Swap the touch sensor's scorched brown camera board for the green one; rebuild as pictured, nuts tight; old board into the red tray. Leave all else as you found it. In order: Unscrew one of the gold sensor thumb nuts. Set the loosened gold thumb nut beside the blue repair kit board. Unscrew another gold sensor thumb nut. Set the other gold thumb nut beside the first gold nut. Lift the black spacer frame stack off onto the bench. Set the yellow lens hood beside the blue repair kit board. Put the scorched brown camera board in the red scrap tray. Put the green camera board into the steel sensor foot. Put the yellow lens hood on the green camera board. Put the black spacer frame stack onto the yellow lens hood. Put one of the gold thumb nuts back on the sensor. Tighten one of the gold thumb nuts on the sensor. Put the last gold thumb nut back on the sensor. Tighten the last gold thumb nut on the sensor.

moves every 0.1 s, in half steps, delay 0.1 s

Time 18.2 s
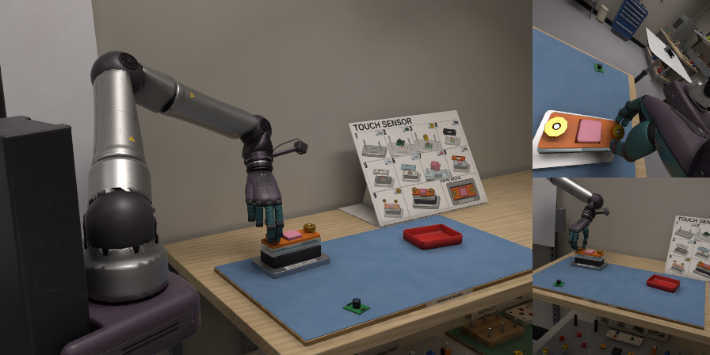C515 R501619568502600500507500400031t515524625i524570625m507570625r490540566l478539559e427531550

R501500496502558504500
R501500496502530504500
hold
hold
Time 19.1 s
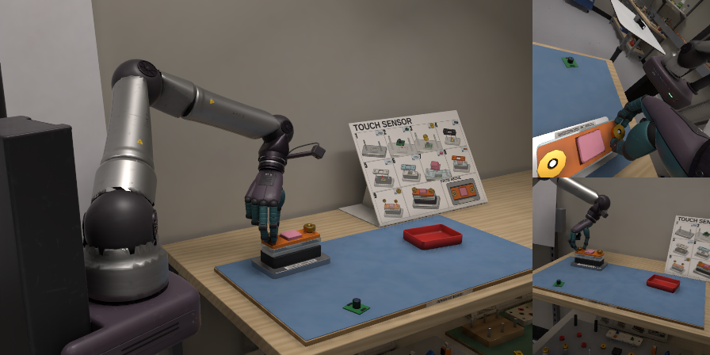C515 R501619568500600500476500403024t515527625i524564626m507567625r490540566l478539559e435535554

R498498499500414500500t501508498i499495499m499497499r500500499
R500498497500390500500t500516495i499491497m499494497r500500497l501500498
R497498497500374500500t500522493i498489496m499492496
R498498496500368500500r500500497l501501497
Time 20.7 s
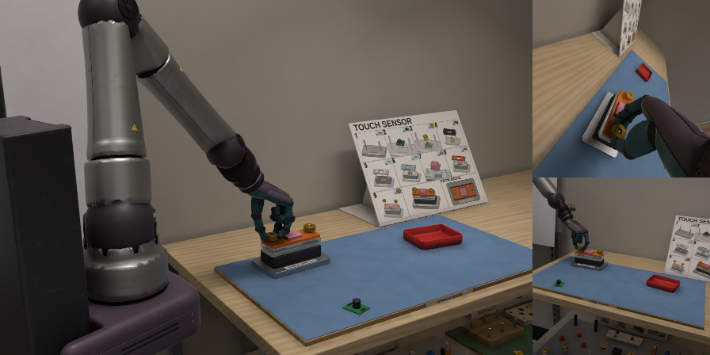C515 R501619568500600500584500554019t516530624i524563626m506565625r490542556l478542551e436501512

R502498491500464500500
R504498493500466500500
R504500493500470500500
R504498493500472500500
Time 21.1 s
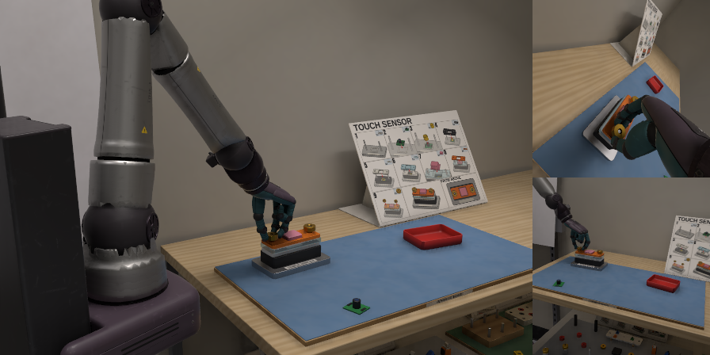C515 R501619568500600500568500573019t515529624i524563626m506565625r490542556l478542551e449499503

R504500493500472500500
R504500493500472500500
R504500493500472500500
R504500493499472502500e567510452
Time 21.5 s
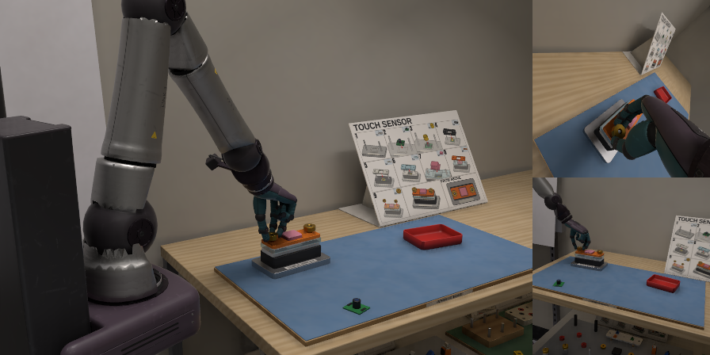C515 R501619568500600500555500584019t515530624i524563626m506565625r490542556l478542551e460499495

R505498491499472502500
R504498493500472503500
R504500493502464501500
R505500494500452500500e600540427
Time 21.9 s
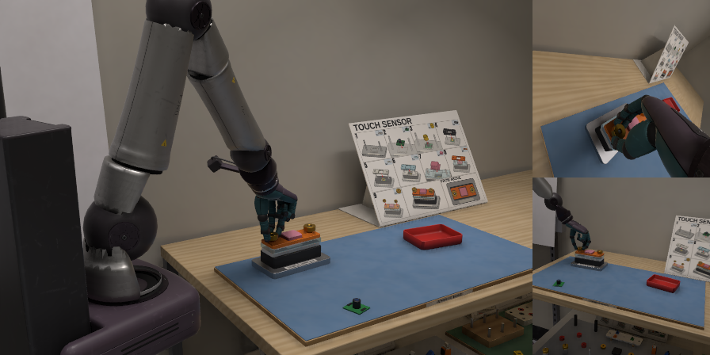C515 R501619568500600499542501591019t515530624i524563626m506566626r490542556l478542551e468501489

R505498494500442500500e612554416
R505498494500438500500
R505498494502424501500
R507498495502406501500
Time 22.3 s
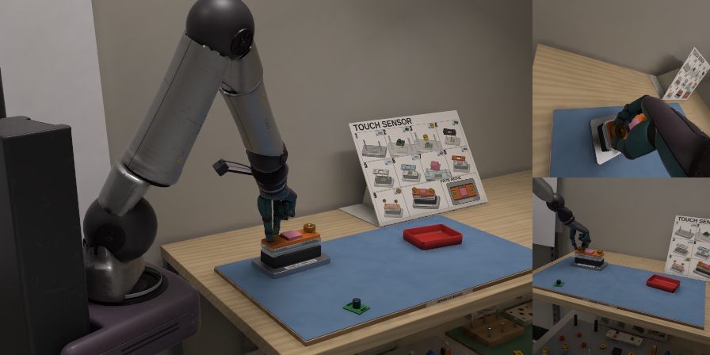C515 R500619568501600499507501600019t514530624i524563626m506566626r490542556l478542551e491512473

R507498495502390501500
R508498496502378501500
R508498496500372500500
R507498498500368500500
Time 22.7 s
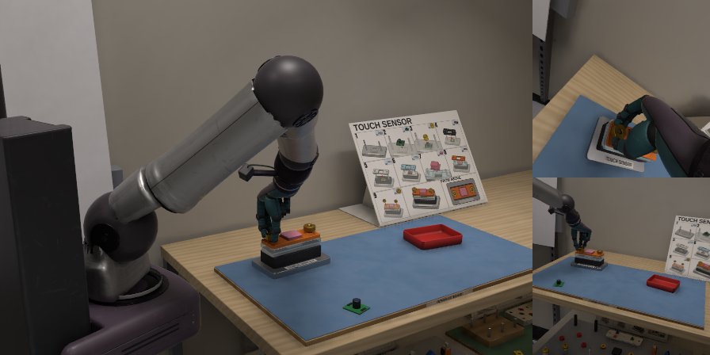C515 R501619568500600500453500588019t514530624i524562626m506566626r490542556l478542551e509532465

R506498500500366500500
R504498501499366502500t501518494i498489496m500490496r500501500
R504498501499368502500
R503498503499368502500
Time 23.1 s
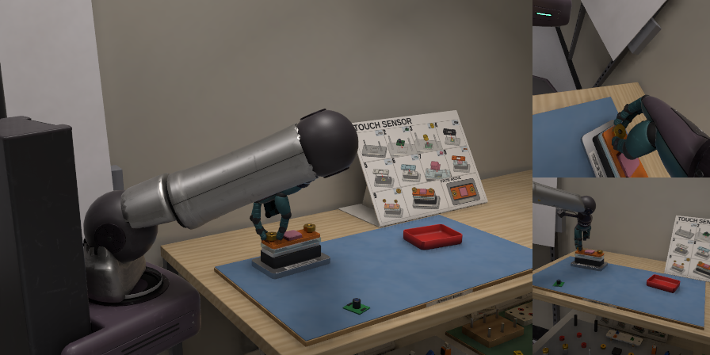C515 R501619568500600500402500520019t514530624i524563626m507566626r490543556l478542551e523553482

R502498501500378500500
R500498500498396499500e494522594
R500498500498426499500
R500498500498458499500
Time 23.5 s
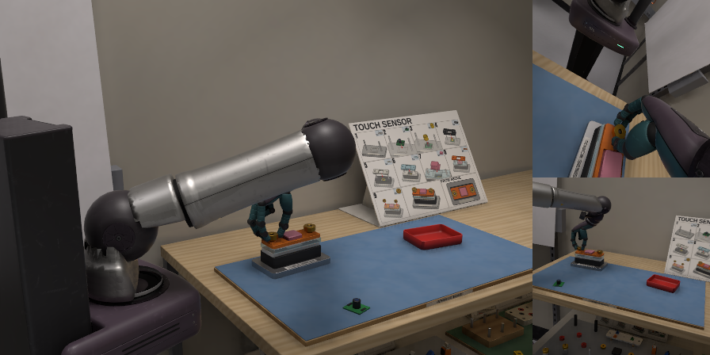C515 R502619568500600501412500453019t514529624i524562626m507565625r490543556l478542551e522557498

hold
hold
hold
R498498499500510500500t501515496i499491497m499492497
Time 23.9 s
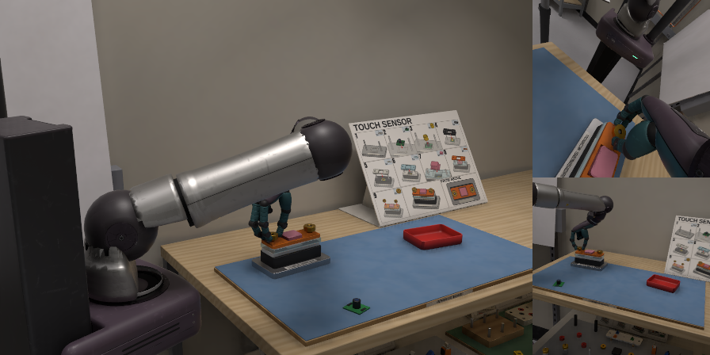C515 R502619568500600500418500443019t514529624i524562626m507565625r490543556l478542551e522557500

R498498499500526500500t500506499i499497499m500497499
R498498499500552500500t500499500i500501500m500501500
R500498500500574500500t500497500i500503500m500503500
R500498500500598500500t500495500i500505500m500505500
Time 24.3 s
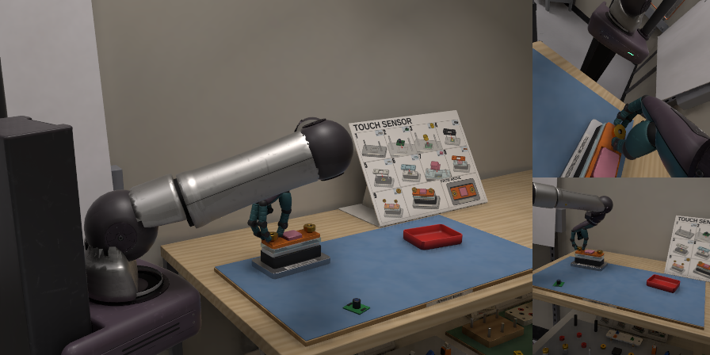C515 R502619568500600500411500454021t514528625i524563626m507566625r490543556l478542551e522556497

R500498497500616500500t501495500i499507500m500505500r500499502l500499501e499474395
R500498494502626501500t501497500i499506500m500502500r500498506l501498505
R500498494502630501500m500499500r500498504l500498504
R498498496502630501500i500500499r500499507l501498506
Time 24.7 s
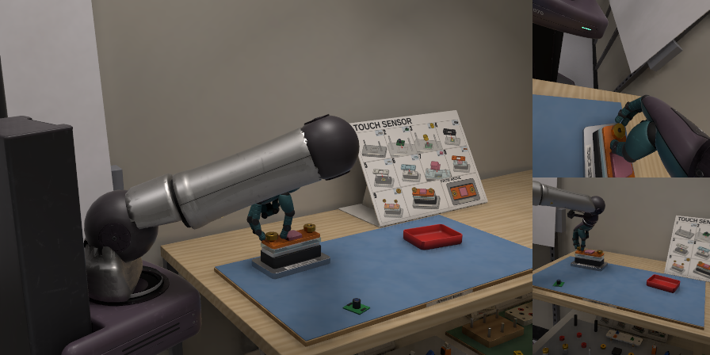C515 R502619568501600499403501525033t514523625i523571626m507572626r490541559l478540554e521549476

R497498497502630501500r500499505
R497498497503630500500r500499505l501499504
R498500496501628498500i500499500r500500502
R497500497501624498500r500500501
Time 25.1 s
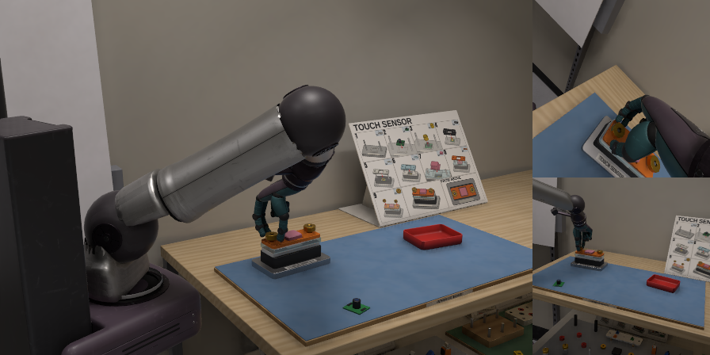C515 R502619568500600499440501580032t514523625i523570625m507570625r490540565l479539558e513536466

R497502497500620500500
R498500499503598500500
R500496497504572498500
R500496497503552497500
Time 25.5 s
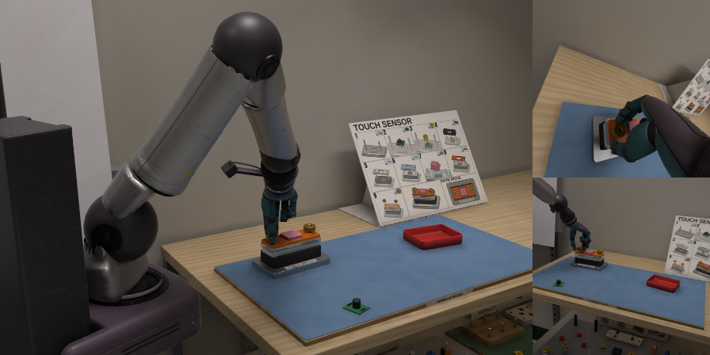C515 R501620568499600499506501600031t514523625i523570625m507570625r490540566l479539559e490511474

R500496497501542498500
R498498499498540499500
R498498499498538499500
R498498499498538499500
